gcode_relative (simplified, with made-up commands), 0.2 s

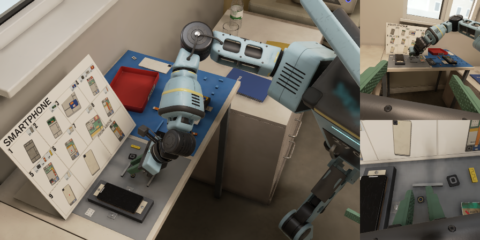R 560 -476 44, 41 -57 -71, -81 -59 0, 22. L 411 107 252, 17 -98 -7, -98 -16 -9, 110. Base. Camera 986 257 1081, -45 -54 -71, -76 65 -1

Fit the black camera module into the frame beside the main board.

T1 G91 G1 X0.8 Y0.2 Z-2.6
